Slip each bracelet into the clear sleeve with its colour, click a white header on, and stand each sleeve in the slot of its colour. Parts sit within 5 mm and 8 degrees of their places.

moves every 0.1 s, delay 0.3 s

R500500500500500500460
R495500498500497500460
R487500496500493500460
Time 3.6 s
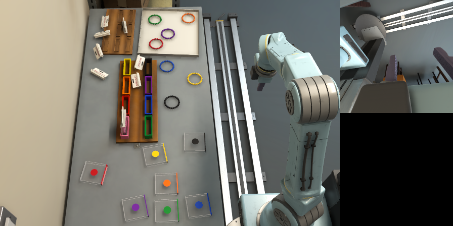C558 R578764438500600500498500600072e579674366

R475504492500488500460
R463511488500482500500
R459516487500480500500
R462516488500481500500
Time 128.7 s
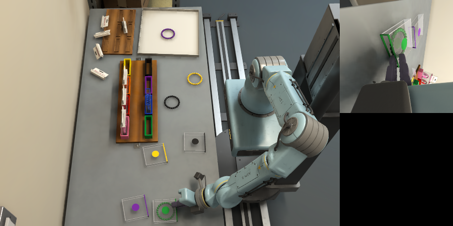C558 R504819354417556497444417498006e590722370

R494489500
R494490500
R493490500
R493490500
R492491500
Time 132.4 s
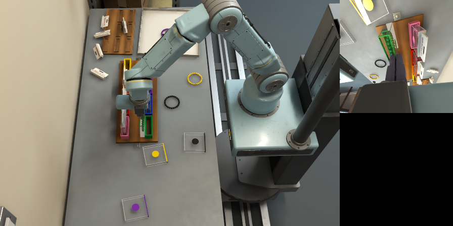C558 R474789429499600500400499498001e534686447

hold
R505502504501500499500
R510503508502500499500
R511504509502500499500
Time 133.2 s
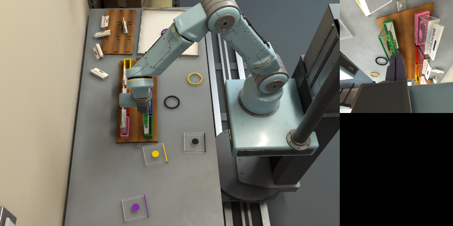C558 R478792433501600503400502498001e535685448

R500517500
R500516500
R500513500
R500507500
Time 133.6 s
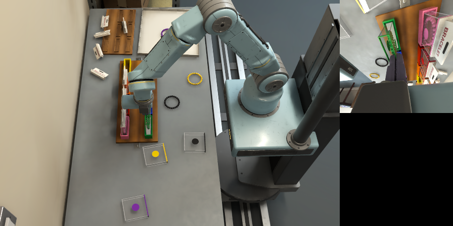C558 R479798434502600503400502498001e532687447

hold
hold
R500501500500500500510
R500501500500500500507
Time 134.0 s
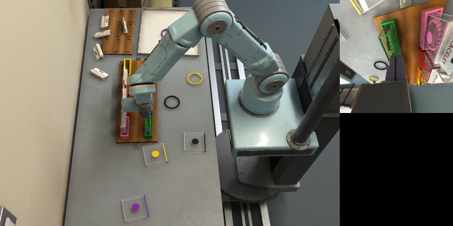C558 R479801434502600503400502498001e530689447

hold
hold
R501498500
R501495499500499500500
R501489499
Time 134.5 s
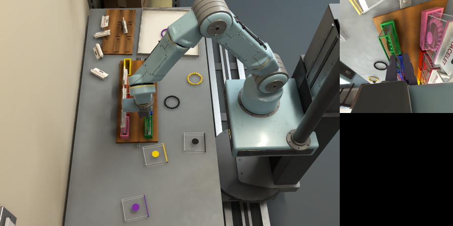C558 R479801434502600503400502498013e530689447

R501483500
R502481508
R505483521500501501500
R508488536500502501512
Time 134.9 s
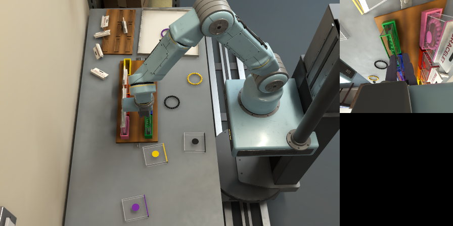C558 R479798434502600503400502498013e533687447

R511494546499502500500
R512499552
R512502553500502500500
R513504553500502500500
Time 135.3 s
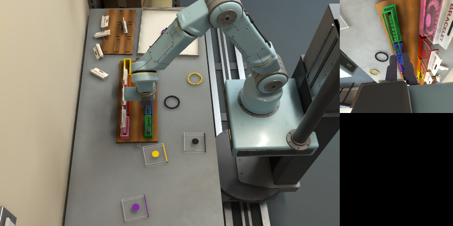C558 R482792445501600503400501499021e539682455

R512505553500502500500
R512505553500502500500
R512506552500502500500
R513507552500502500500
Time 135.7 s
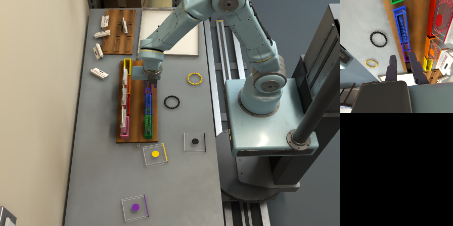C558 R488793468501600502400501502025e542680466

R513508553500502500500
R512508553500502500500e499505524
R512509553500502500500
R512510553500502501500
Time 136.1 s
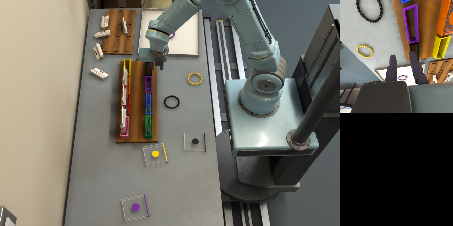C558 R494795491501600501400501505025e543681477

R513511552500502501500
R512511552500502500500
R512511552500502500500
R512513551500502500500
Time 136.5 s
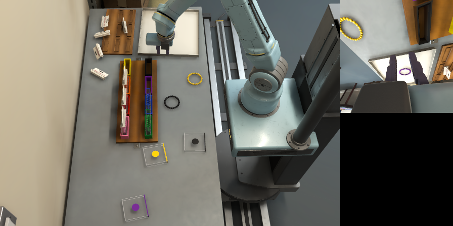C558 R499800514500600501400500508025e543685489

R513515551500502500500
R511516549500502500500
R510517544
R508516533500501500500
